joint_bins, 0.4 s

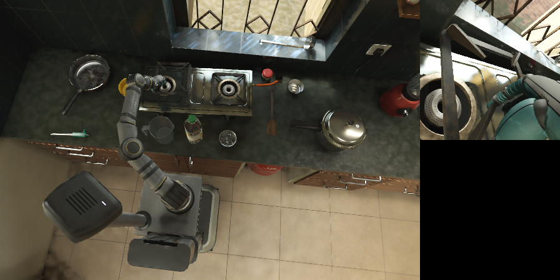R joints -60 66 -73 62 32 62 52, 607 175 183, 0 0 -100, 74 -67 0, 43, tips 13 -1 105, 13 72 106, 5 37 52. Torso joints 549. Base. Camera -37 -151 1402, 30 3 -95, 11 -99 1

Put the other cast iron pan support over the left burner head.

128 128 128 128 128 128 128 91 128 127 128 128 128 128 128 128 128 128 125 172 128
